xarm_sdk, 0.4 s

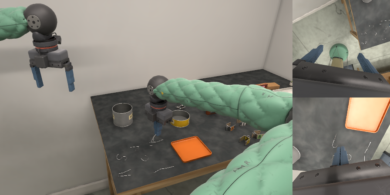R 791 -244 79, 0 0 -100, -57 -82 0, 1. L 637 79 329, 0 0 -100, 0 -100 0, 110. Camera 83 -378 631, 85 22 -47, 25 -97 -1
right.set_servo_cartesian([790.9, -244.2, 78.9, 180.0, 0.2, -34.4])
right.set_gripper_position(4)
left.set_servo_cartesian([636.8, 78.7, 328.7, -179.9, 0.1, 0.0])
left.set_gripper_position(850)

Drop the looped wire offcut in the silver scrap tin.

right.set_servo_cartesian([820.4, -208.1, 99.5, 180.0, 0.3, -39.8])
right.set_gripper_position(34)
left.set_servo_cartesian([636.2, 78.5, 329.0, -179.8, 0.1, 0.0])
